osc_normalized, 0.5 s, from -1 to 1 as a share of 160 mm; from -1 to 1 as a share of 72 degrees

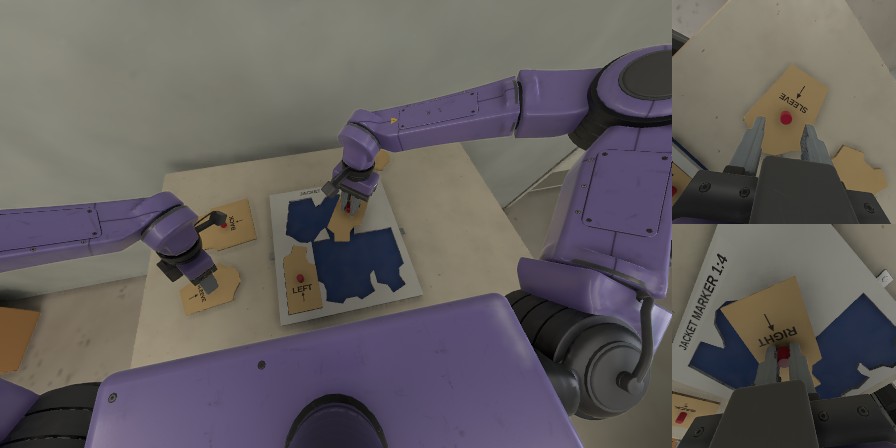R 421 -107 76, -10 9 -99, -66 -75 0, 16. L 302 257 64, -16 18 -97, 76 65 -1, 46. Base. Head -11 62. Camera 113 -12 585, 46 -9 -88, -19 -98 0

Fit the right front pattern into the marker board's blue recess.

[-0.497, -0.291, -0.023, -0.002, -0.003, 0.278, 1.00, -0.003, 0.011, -0.007, 0.000, 0.000, 0.000, 0.03, 0.000, 0.000, 0.000, 0.000, 0.000]
